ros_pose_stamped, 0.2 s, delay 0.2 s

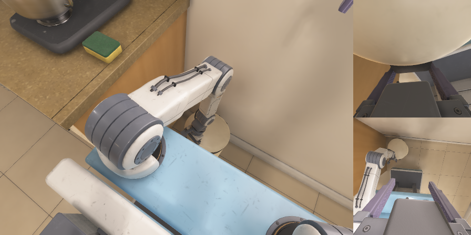R 578 -68 1170, 0 0 -100, 0 -100 0, 80. L 513 175 377, -38 14 -91, -35 -94 0, 71. Camera 213 34 1343, 38 25 -89, 54 -84 0
right_pose: {position: {x: 0.5782, y: -0.0680, z: 1.1696}, orientation: {x: 1.000, y: 0.000, z: 0.000, w: 0.000}}
right_gripper: {position: 0.0800}
left_pose: {position: {x: 0.5127, y: 0.1755, z: 0.3769}, orientation: {x: -0.962, y: 0.173, z: 0.206, w: 0.035}}
left_gripper: {position: 0.0711}

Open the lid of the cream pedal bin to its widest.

right_pose: {position: {x: 0.5781, y: -0.0678, z: 1.1696}, orientation: {x: 1.000, y: 0.000, z: 0.000, w: 0.000}}
left_pose: {position: {x: 0.5481, y: 0.1629, z: 0.4752}, orientation: {x: -0.963, y: 0.173, z: 0.205, w: 0.036}}
left_gripper: {position: 0.0628}
